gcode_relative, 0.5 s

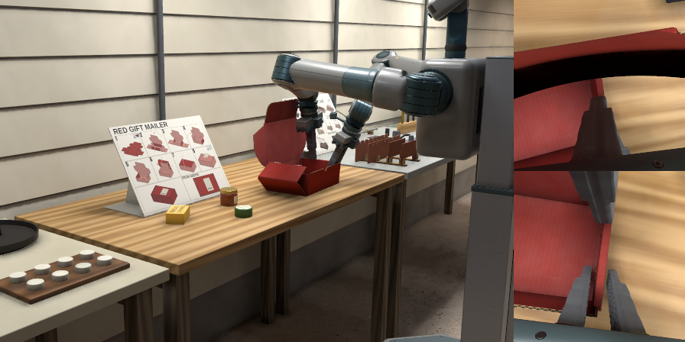R 533 -128 49, 44 0 -90, 1 -100 0, 22. L 607 -120 94, 0 -21 -98, 0 -98 21, 0. Base. Camera -547 1949 534, 55 -81 -21, -82 -57 0

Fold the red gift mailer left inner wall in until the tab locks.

T1 G91 G1 X-0.3 Y-0.2 Z0.1
T2 G91 G1 X-6.2 Y7.5 Z34.0
M100 (base) 0.3 0.0 0.0
